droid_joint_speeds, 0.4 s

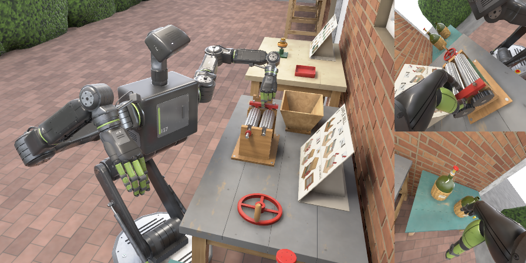R joints 119 79 -75 106 -90 97 -154, 401 -401 368, 0 0 -100, 100 0 0, 96, tips 15 -12 123, 21 106 124, 4 106 125, -13 107 122, -28 104 102. L joints 76 130 -77 97 137 -91 -93, 137 549 192, 2 0 -100, -48 88 -1, 6, tips 15 -32 124, 15 -61 125, 7 -45 62, -10 -43 56, -22 -41 51. Torso joints 312. Base. Camera 1046 -801 925, -62 61 -49, 69 72 2

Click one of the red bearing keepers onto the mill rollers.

[0.00, 0.00, 0.00, 0.00, 0.00, 0.00, 0.00, 0.00, 0.000, 0.000, 0.000, 0.000, 0.000, 0.000, 0.000, 0.000, 0.000, 0.000, 0.000, 0.000, 0.000, 0.000, 0.000, 0.01, 0.04, -0.02, 0.04, 0.00, 0.01, -0.01, 1.00, 0.000, 0.000, 0.000, 0.000, 0.000, 0.000, 0.000, 0.000, 0.000, 0.000, 0.000, 0.000, 0.000, 0.000, 0.000, 0.000, 0.000, 0.000, 0.000]
